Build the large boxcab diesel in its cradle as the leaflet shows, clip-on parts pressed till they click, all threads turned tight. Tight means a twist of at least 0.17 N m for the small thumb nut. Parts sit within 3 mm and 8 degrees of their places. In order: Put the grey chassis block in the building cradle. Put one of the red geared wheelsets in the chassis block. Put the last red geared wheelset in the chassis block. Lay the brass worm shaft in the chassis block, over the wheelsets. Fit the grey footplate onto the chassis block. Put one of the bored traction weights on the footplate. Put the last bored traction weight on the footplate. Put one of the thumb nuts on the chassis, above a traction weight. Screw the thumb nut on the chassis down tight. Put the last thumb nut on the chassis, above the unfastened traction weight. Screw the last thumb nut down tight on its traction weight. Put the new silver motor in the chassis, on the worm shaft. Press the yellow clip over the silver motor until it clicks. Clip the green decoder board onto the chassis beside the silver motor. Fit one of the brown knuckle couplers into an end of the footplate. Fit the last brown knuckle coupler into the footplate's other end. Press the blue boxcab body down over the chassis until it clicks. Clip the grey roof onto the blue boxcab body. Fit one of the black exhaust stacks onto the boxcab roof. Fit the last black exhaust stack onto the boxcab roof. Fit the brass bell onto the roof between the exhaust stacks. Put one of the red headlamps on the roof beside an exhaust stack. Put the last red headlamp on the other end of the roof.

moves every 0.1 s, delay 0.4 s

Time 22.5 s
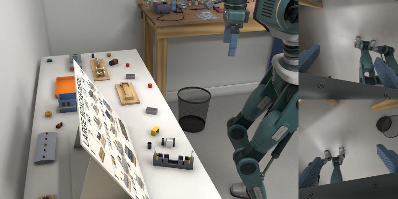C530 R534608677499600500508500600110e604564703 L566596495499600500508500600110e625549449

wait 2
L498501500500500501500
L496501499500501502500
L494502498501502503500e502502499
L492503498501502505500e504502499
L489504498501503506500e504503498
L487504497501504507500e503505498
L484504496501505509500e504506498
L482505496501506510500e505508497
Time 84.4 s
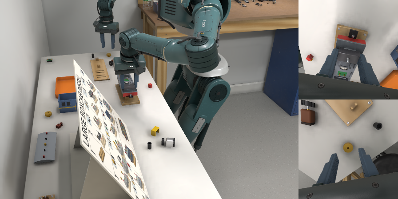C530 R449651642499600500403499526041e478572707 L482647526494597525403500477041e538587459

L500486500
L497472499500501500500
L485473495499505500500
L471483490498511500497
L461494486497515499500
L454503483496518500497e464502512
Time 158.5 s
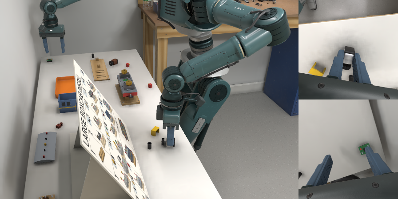C530 R385649622500600500400500490067e450577659 L518659455499600500491500400019e584569464

hold
L500492500
R500500499 L500480500
R500500499 L499470503500501500500
L496465507500503500500
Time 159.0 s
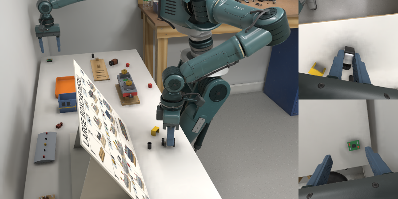C530 R381650626500600500403500477067e449580653 L518659455499600500491500400019e584569464

L491470519500509500500e504503502
L484480533500515500500
L479487542500519500500
L478491546501521500500
L478492548501522500500
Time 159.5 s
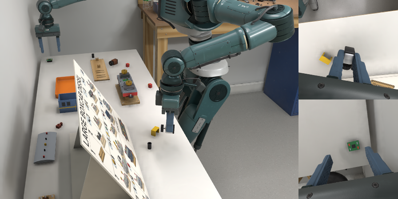C530 R381649625500600500403500477067e449580653 L517645457499600499487499401019e588568466

L477493548500522500500
L477493547500521500500
L477493547501521500500
L477493547501521500500
L477492548501521500500
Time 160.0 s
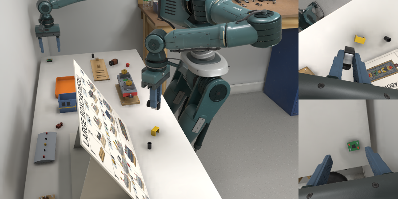C530 R381650625500600500403500477067e449580653 L505639482499600500451499413019e579570462

L477492548500521500500e440506500
L478493547500521500500
L478494546500521500500
L479496544501520500500
L483503536501517501500
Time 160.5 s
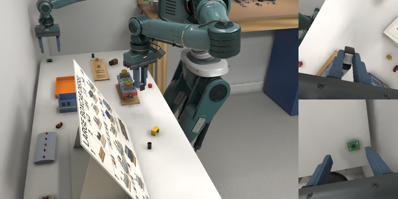C530 R381650625500600500403500477067e449580653 L493635508499600500420499440019e551576457

L488512527501512501500
L493512515500507500500
L497505505
hold
hold
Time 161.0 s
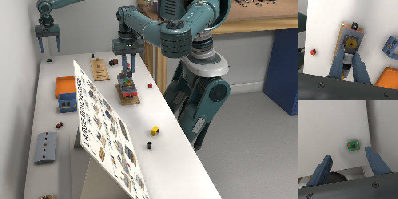C530 R381650625500600500403500477067e449580653 L482634531499600500404499473019e520579464

hold
L500506500
L500512500
L500514500501501500500
L500513500
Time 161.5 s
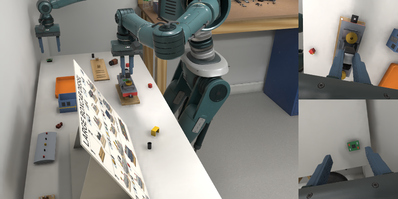C530 R381650625500600500403500477067e449580653 L480636533499600500403499476019e515581466

L500510499
L500509500
L500508500
L500507500
L500504500
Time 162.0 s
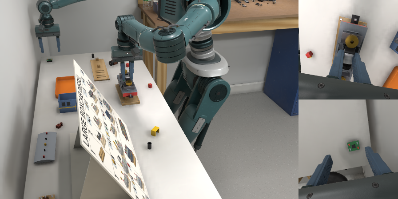C530 R381650625500600500403500477067e449580653 L480643533499600501403499477019e516584466

hold
hold
L500502500500500500511
hold
hold
hold
